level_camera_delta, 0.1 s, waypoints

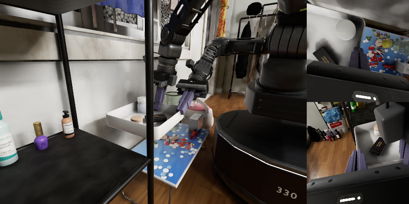R 92 164 477, -47 47 -75, -85 0 53, 2. L 17 181 569, -18 97 13, 54 -1 84, 2. Camera 553, 0 28 96, 100 0 0

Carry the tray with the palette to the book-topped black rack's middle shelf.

R490480480501499500498 L490480480499499501498
